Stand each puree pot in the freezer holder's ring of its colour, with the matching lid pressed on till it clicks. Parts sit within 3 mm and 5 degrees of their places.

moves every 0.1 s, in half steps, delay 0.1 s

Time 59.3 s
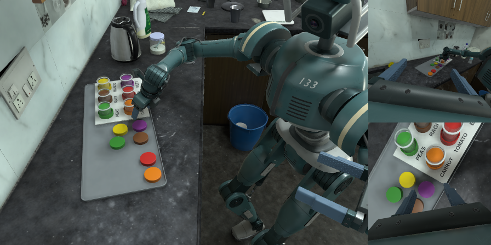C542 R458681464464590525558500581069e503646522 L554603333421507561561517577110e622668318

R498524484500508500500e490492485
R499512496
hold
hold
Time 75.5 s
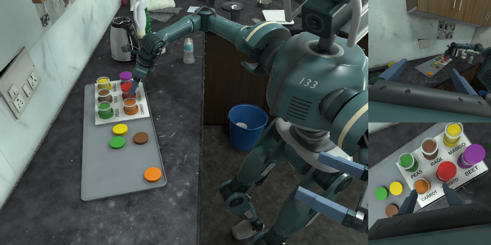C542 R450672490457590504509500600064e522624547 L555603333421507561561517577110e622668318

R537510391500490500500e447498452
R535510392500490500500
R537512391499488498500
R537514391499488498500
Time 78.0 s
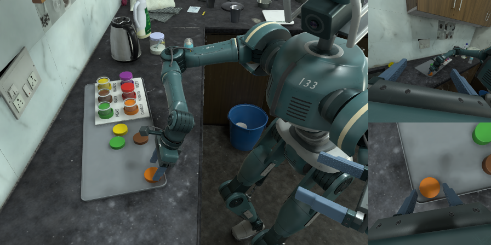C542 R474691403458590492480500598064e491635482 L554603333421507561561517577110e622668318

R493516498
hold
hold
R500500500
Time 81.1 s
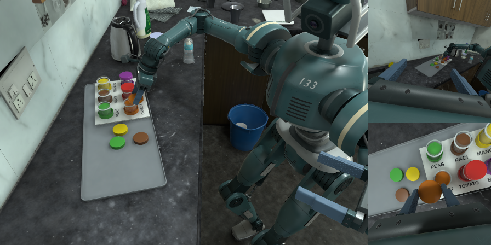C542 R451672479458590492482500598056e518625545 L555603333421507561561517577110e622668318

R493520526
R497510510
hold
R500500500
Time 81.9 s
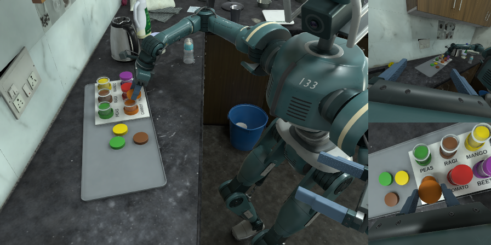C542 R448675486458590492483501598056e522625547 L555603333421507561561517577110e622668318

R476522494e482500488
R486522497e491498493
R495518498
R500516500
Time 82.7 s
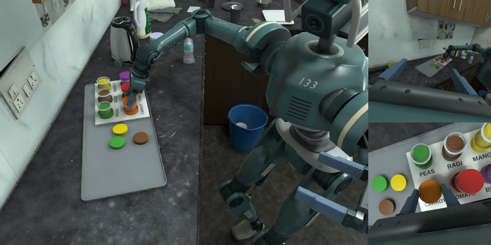C542 R444682485458590493483500598056e518626544 L555603333421507561561517577110e622668318

R500502500500500500513
hold
hold
hold
R504490500
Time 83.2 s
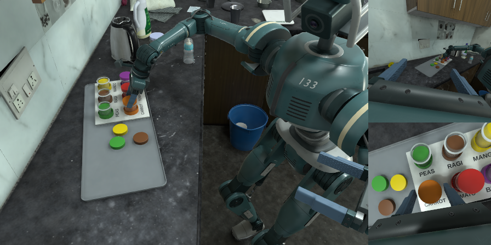C542 R444682485458590493483500598069e518626544 L554603333421507561561517577110e622668318

R513472499
R527464481
R539472452
R544486427501500502500
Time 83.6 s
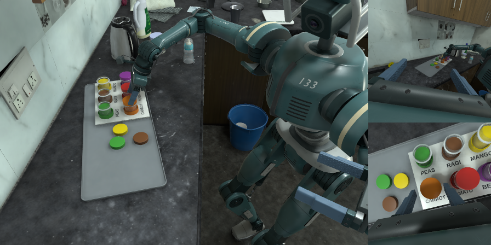C542 R447677484458590493483500599069e519625545 L554603333421507561561517577110e622668318

R544500414
R543512408
R541520407e453506450
R538524410e452504444
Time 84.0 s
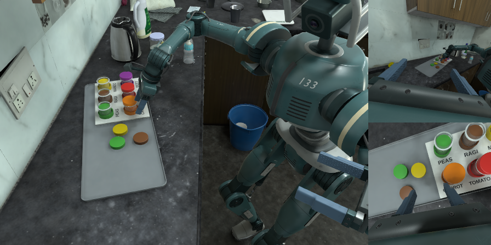C542 R456677466457590493483499599069e511626538 L554603333421507561561517577110e622668318

R533524414499500503500
R522528431
R507530457
R496526480
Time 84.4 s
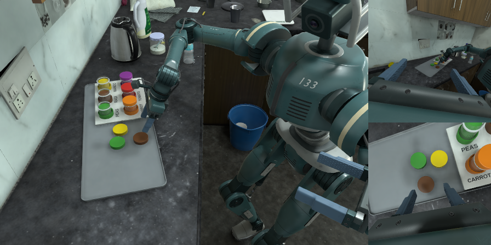C542 R463682448456589493483500599069e502628526 L554603333421507561561517577110e622668318

hold
hold
hold
hold
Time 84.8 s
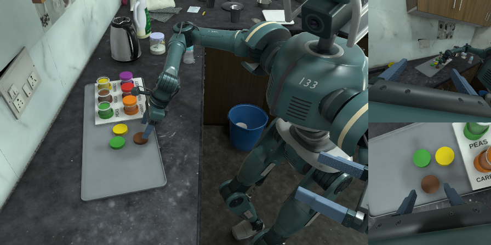C542 R463685446456589492483500599069e501630524 L554603333421507561561517577110e622668318

R494514500
R487528501
R482536498500498500500
R481536496
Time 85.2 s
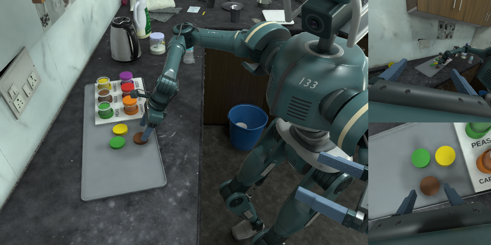C542 R461689446456589492483500598069e501631523 L554603333421507561561517577110e622668318

R486532497
R489522500
R494512500
hold
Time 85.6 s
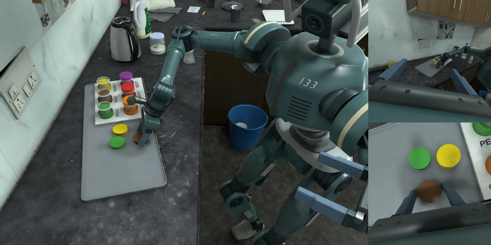C542 R458695445456589492482500598069e500634522 L554603333421507561561517577110e622668318

hold
hold
R500500500500500500497
hold
R500500500500500500497
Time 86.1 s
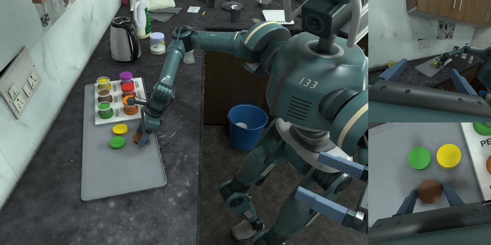C542 R458695445456589492482500598066e500634522 L554603333421507561561517577110e622668318

hold
R500500500500500500497
hold
R500500500500500500497
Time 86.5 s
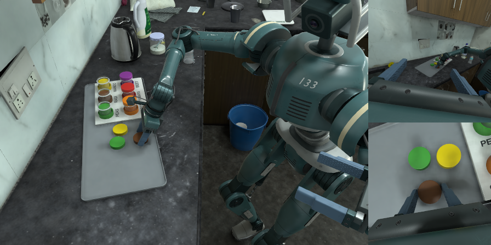C542 R458695445456589492482500598060e500634522 L554603333421507561561517577110e622668318

hold
R500500500500500500497
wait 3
R500486500
R500464500
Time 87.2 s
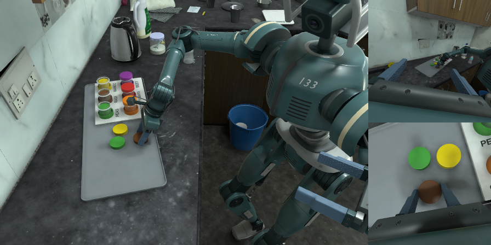C542 R458695445456589492482500598056e500634522 L554603333421507561561517577110e622668318

R493438509
R481422529
R465426552500502500500e519464538
R452446575
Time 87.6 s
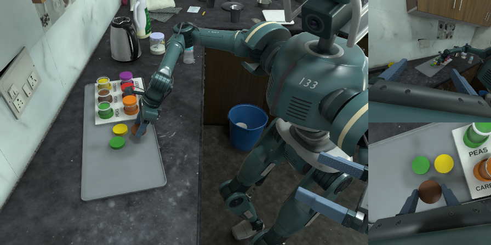C542 R456684448456589492482500598056e501630525 L554603333421507561561517577110e622668318

R442466589
R438480595
R436484594
R438486593500502500500
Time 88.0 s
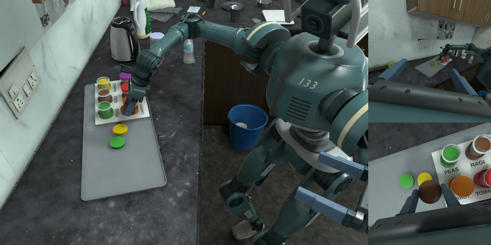C542 R444675466456589493483500599056e508626534 L554603333421507561561517577110e622668318

R438486593
R438486593
R440490594
R441494590e501494504
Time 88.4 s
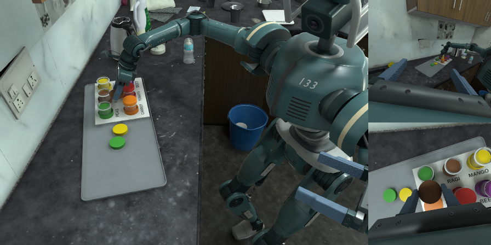C542 R431672486456589493484500599056e512625539 L554603333421507561561517577110e622668318

R452506575500502500500e500494500
R467518547
R483522524
R495512508
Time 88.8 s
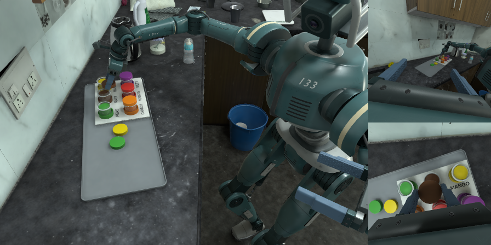C542 R420673502456590493484500599056e512624539 L554603333421507561561517577110e622668318

hold
hold
hold
R483506496
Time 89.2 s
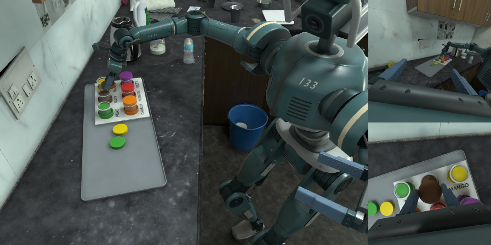C542 R420674503456589493485500599056e512625539 L554603333421507561561517577110e622668318

R469512493
R471518492
R481522496
R491520499
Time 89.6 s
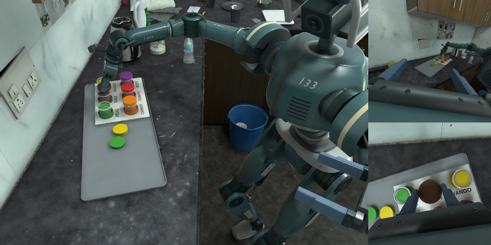C542 R415677502456589493484500599056e508626535 L554603333421507561561517577110e622668318

R496518500
R498516501
R500514500
R500514500
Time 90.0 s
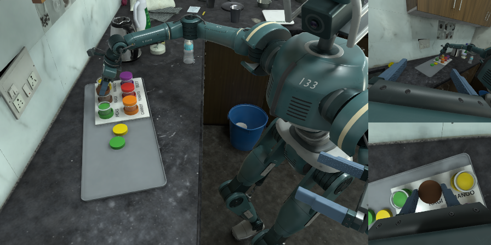C542 R413680502455589493485499599056e507627534 L555603333421507561561517577110e622668318

R500510500
hold
hold
hold
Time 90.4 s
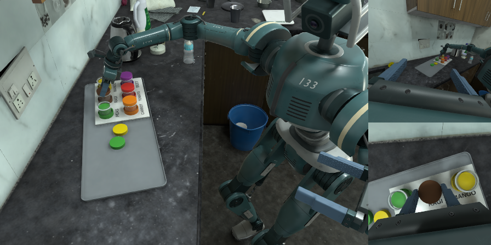C542 R414682502455589494485499599056e508627534 L555603333421507561561517577110e622668318

R500500500500500500513
hold
hold
R500500500
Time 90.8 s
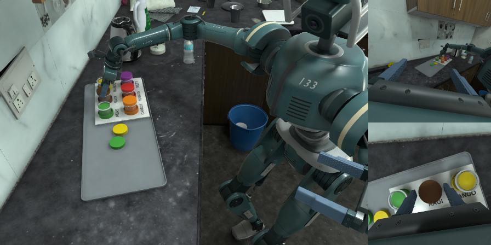C542 R414682502455589494485499599069e508627534 L554603333421507561561517577110e622668318

R504494499
R514476497500492500500
R526460484500486500500
R541466450500482500500
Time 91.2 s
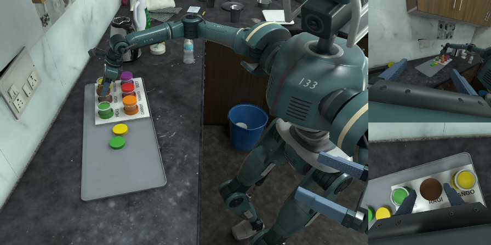C542 R416678502456589492481499598069e508627535 L554603333421507561561517577110e622668318

R550480418500480500500
R549496399500478500500
R545508395500478500500
R544514393500476500500
